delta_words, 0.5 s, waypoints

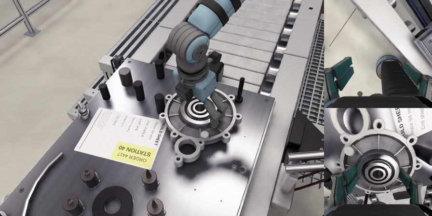R 53 538 448, 13 98 12, -72 1 69, 99. L 13 527 -280, 0 100 0, -31 0 95, 120. Camera 1480, -6 76 65, 100 8 0

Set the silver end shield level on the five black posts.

R right 3 up 71 near 3 tipaway 0 close 10 L right 2 near 1 tipaway 0
